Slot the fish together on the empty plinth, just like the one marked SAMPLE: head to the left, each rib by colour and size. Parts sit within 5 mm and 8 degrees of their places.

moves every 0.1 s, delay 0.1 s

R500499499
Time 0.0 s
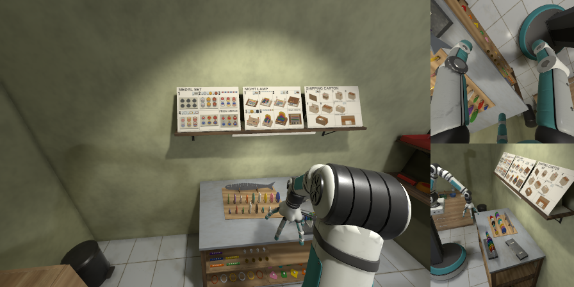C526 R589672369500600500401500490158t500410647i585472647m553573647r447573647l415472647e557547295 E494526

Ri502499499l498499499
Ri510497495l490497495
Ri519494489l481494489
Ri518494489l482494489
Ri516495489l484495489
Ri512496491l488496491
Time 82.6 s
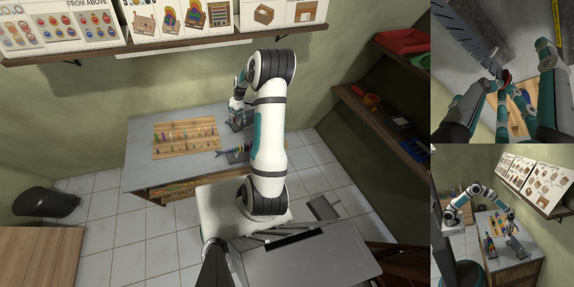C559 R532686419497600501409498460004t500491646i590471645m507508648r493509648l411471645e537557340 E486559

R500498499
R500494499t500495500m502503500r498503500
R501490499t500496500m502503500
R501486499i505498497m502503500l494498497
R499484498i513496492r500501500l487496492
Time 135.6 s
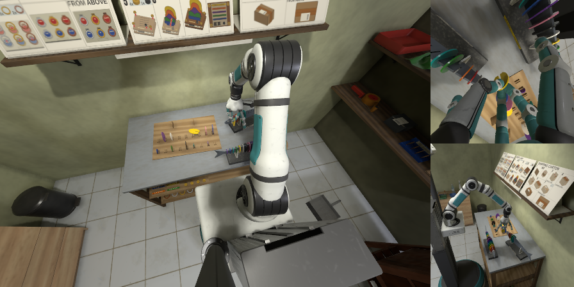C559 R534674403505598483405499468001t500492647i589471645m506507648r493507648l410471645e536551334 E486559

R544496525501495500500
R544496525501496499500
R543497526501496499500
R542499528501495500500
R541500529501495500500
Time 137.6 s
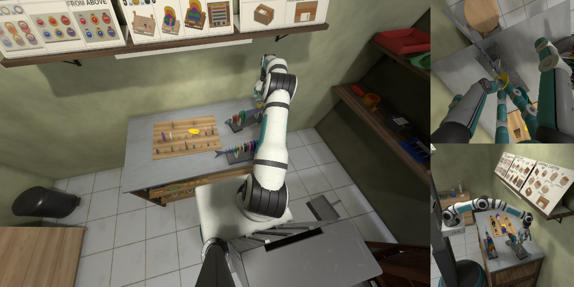C559 R577675440506599485410499455001t500493647i589471645m506507648r494507648l411471645e554583354 E486559

hold
hold
R499499498
hold
R499498499
hold
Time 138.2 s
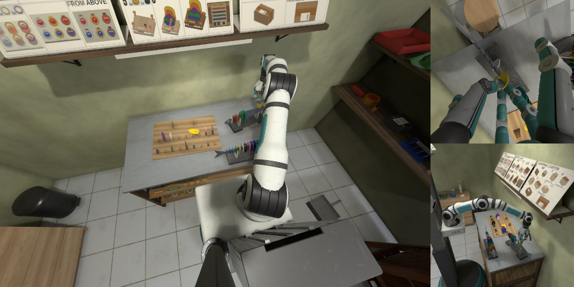C559 R577675440506599485410499455001t500493647i589471645m506507648r494507648l411471645e554583354 E486559

hold
hold
Rt500506497m493493495
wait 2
R500501499499499501500
R500504499498499501500
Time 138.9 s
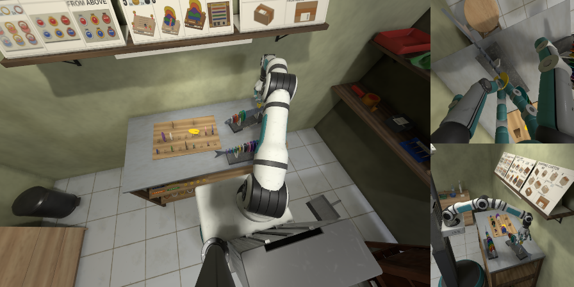C559 R577675440506599485411499455001t500492647i589471645m506507648r493507648l411471645e554584354 E486559

R500512499
R500517499
R500514498
R500507498
R500504499
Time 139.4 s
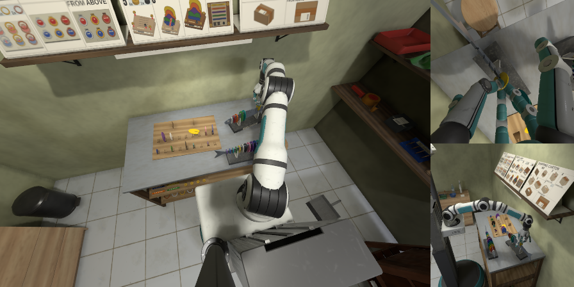C559 R577682440506598483411497455001t500492647i589471645m506507648r493507648l411471645e554588356 E486559

R500505499
R499506499
R499505499
hold
hold
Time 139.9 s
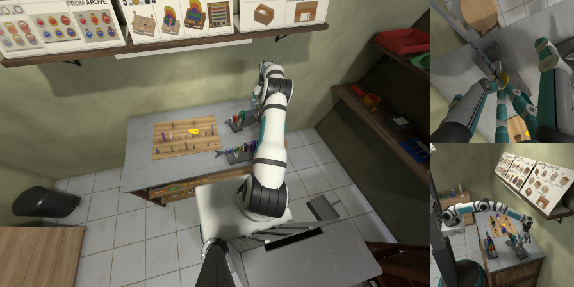C559 R577685440506598483411498455001t500492647i589471645m506507648r493507648l411471645e554589356 E486559

hold
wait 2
R500502498
R500505498
R499503499500500499500
R499500499
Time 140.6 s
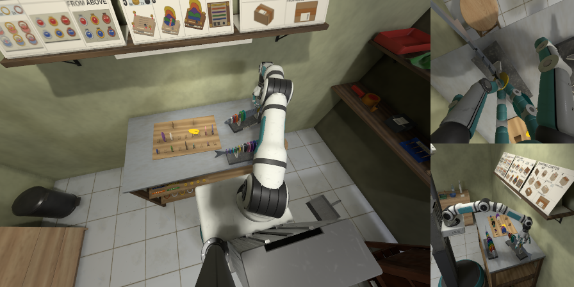C559 R577687440506598483411498455001t500492647i589471645m506507648r494506648l411471645e554590356 E486559

hold
hold
R500500499t500505497m496495496r505495496
R500501499t500502499m499498499r502498499
Rt500499500m500501500r499500500
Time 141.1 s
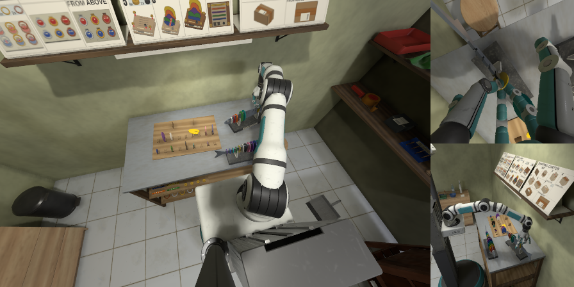C559 R577687441507598484411498455001t500492647i589471645m506507648r494506648l411471645e554590357 E486559

Rm500501500r499501500
R500500499t500499500
R500499499m500501499r498502500
R500495498t500497499m501502499r497504500
R500491498t500494499i508497496m502505499r495508500l492498496
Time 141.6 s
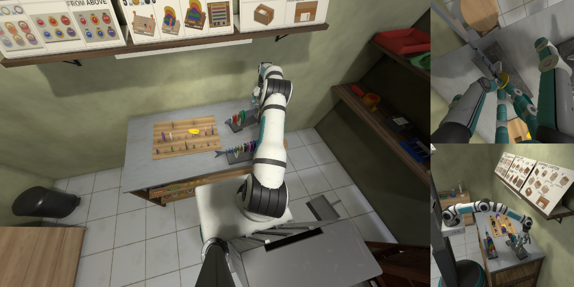C559 R577687440507598483411498455005t500489648i589471645m508508648r493507648l411471645e554590356 E486559

R500485499t500495499i515495491m501504499r498505499l487496492
R498482498t500498500i516495490l487496492
R489484492i514496490m500501500r501500500l487496491
R478489485i510497492l488496491
R468493478501501500500i507498494l490497492
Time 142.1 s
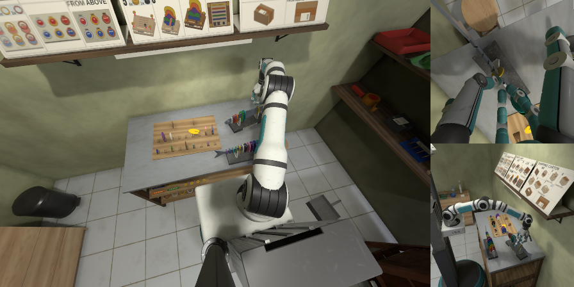C559 R573680438507598484411498455014t500485647i607466634m509512647r491512647l395466636e551581353 E486559

R462495473502503501500i504498496
R458497471503504501500m500499500
R458498470503504501500
R458498470503504501500i501500499
R458499471503504501500
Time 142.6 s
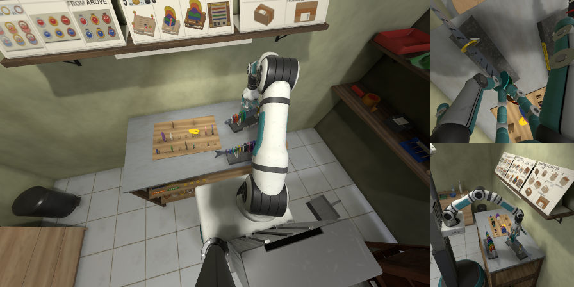C559 R552678424505599488408500460013t500485647i612463629m509512647r491512647l388464630e542561343 E486559

R457499471503505502500
R458499471503505502500
R458501470503504501500
R458502470503504501500
R458504471503505501500
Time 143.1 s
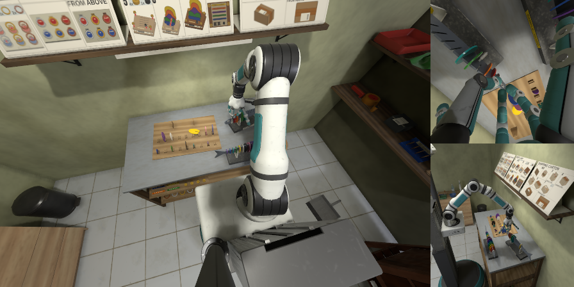C559 R528679408502600495405501468013t500485647i613463629m509511647r491512647l388464630e532550332 E486559

R459506472503505502500
R459508472504504502500
R460510471504504501500
R461515472503504501500
R463520473503504502500
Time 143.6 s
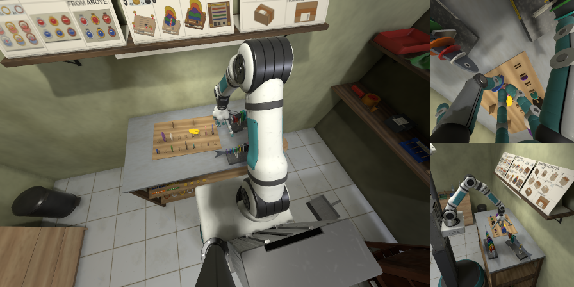C559 R505684393501600502403501476013t500485647i613463629m509511647r491512647l388464630e522546325 E486559

R466526476503504502500
R470531478502503501500
R478534483
R486535489
R493529495
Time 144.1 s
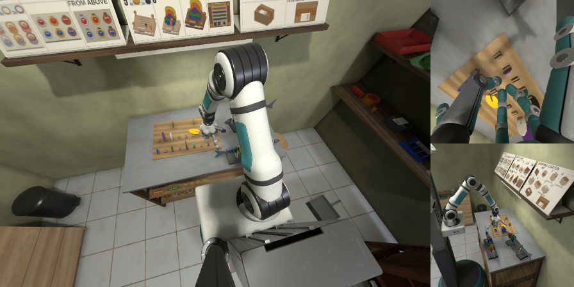C559 R489700382500600505402501482013t500485647i613463629m509511647r491512647l388464630e512553330 E486559

R498521497
R500510498
R501502499
hold
hold
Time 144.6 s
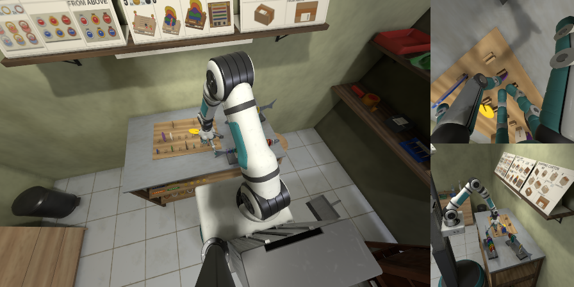C559 R487708381499600505402500481013t500485647i613463629m509511647r491512647l388464630e510557333 E486559

hold
hold
hold
R502499500
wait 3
R501505499
R501511499
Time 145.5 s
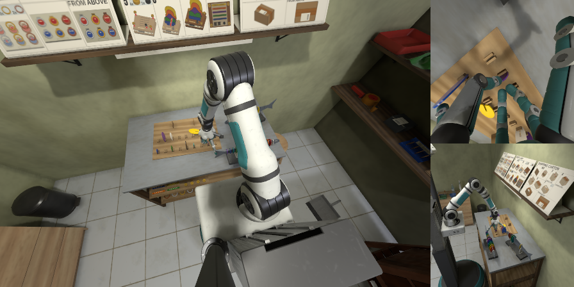C559 R487709381499600505402500481013t500485647i613463629m509511647r491512647l388464630e509557333 E486559

R501511500
R502507500
R502503499
hold
hold
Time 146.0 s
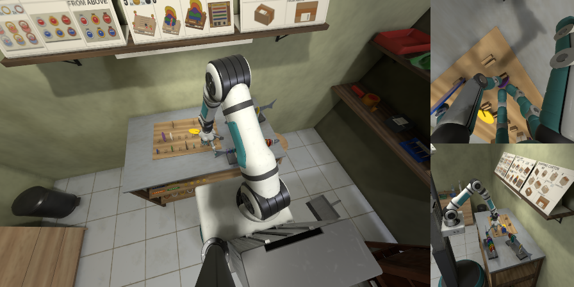C559 R487713381499600505402500481013t500485647i613463629m509511647r491512647l388464630e509560335 E486559

hold
Rt500504500m497497500r503497500
R501500499t500505500m496496500r504495500
Rt500505500m496496500
R501500500t500506500m496495500r504494500
Rt500505500m495494502r505494501
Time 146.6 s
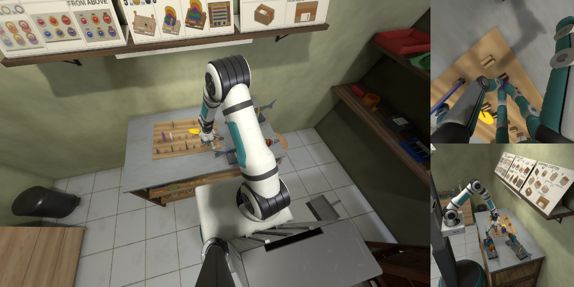C559 R487713381499600505402500481005t500490647i613463629m507508648r493508648l388464630e508560336 E486559

R501498499t500502499
R501496499t500504496i499500501m496495494r505495494l501500501
R501494499t500507495i496501503m494493491r506493492l505502504
R501489499i494502505l506502505
R501484499t500507496i494502505m495495494l506502505
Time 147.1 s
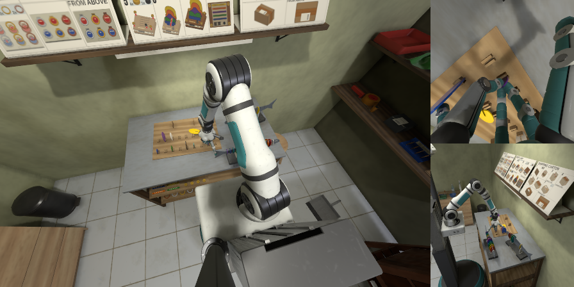C559 R487712381499600505402500481001t500492646i611464630m506507648r494507648l391464632e509558334 E486559

R501482500t500505497i494502505m495495496l506502505
R501484500i494502505l506502505
R501490499i494502504l506502504
Ri494502504l506502504
R501499500i494502504l506502504
